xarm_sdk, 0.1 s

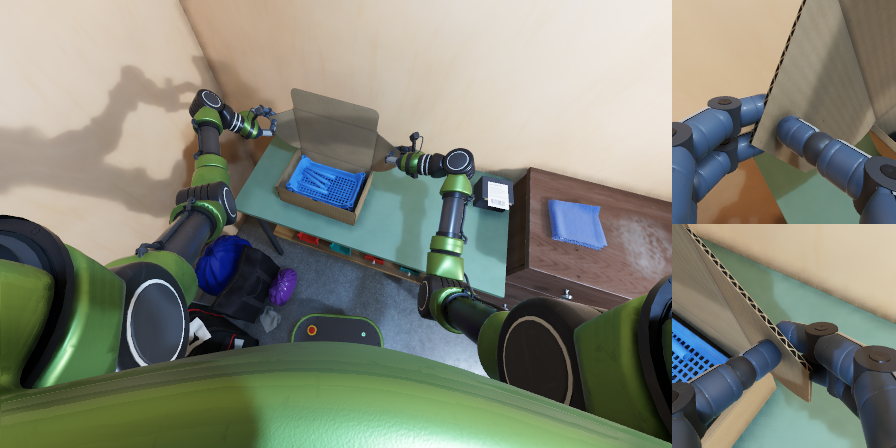R 685 -150 1018, 77 32 -55, 39 -92 0, 1, tips 0 -10 143, 12 3 145, -12 14 145. L 804 283 1019, 76 -46 -47, -65 -52 -55, 2, tips 0 4 142, 12 -14 146, -12 -15 145. Base. Camera 98 5 1661, 43 3 -90, 7 -100 0
right.set_servo_cartesian([684.6, -150.2, 1017.7, -180.0, -56.8, 22.6])
right.set_gripper_position(8)
right.move_thumb(0.0, -10.2, 142.9)
right.move_index(11.5, 2.6, 144.9)
right.move_middle(-11.5, 13.6, 144.9)
left.set_servo_cartesian([804.3, 282.6, 1018.8, -130.0, -43.7, -91.2])
left.set_gripper_position(14)
left.move_thumb(0.0, 4.3, 141.6)
left.move_index(11.5, -14.3, 146.1)
left.move_middle(-11.5, -15.4, 145.2)
base.move(0.0, 0.0, 0.0)

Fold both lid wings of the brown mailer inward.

right.set_servo_cartesian([679.7, -148.4, 1018.0, -180.2, -57.2, 21.4])
right.set_gripper_position(0)
right.move_thumb(0.0, 6.7, 133.9)
right.move_index(11.5, -12.2, 137.0)
right.move_middle(-11.5, 0.4, 138.7)
left.set_servo_cartesian([798.7, 284.8, 1018.6, -130.6, -45.2, -89.3])
left.set_gripper_position(0)
left.move_thumb(0.0, -7.6, 135.4)
left.move_index(11.5, 2.8, 138.4)
left.move_middle(-11.5, -2.9, 140.1)
